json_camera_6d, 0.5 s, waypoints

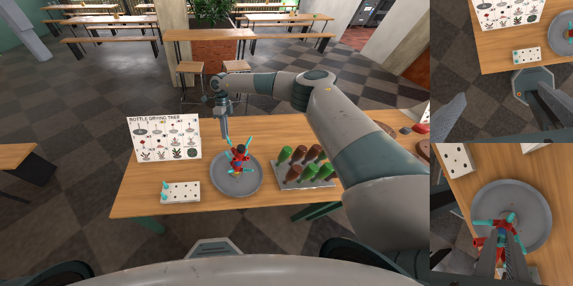R 54 -39 744, 13 84 52, 39 -53 76, 14. L -385 -161 257, 0 64 77, 100 -6 5, 128. Base. Camera 818, 0 -64 -77
{"right": {"position": [0.054, -0.039, 0.744], "rotation": [-0.914, -0.107, 0.391, 0.386, -0.527, 0.757], "gripper": 0.014}, "left": {"position": [-0.385, -0.161, 0.257], "rotation": [-0.072, -0.767, 0.638, 0.997, -0.056, 0.045], "gripper": 0.128}, "base": [0.000, 0.000, 0.000]}

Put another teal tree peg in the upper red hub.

{"right": {"position": [0.063, -0.018, 0.752], "rotation": [-0.914, -0.106, 0.391, 0.385, -0.527, 0.757], "gripper": 0.000}, "left": {"position": [-0.384, -0.161, 0.257], "rotation": [-0.072, -0.767, 0.638, 0.997, -0.055, 0.046], "gripper": 0.128}, "base": [0.000, 0.000, 0.000]}
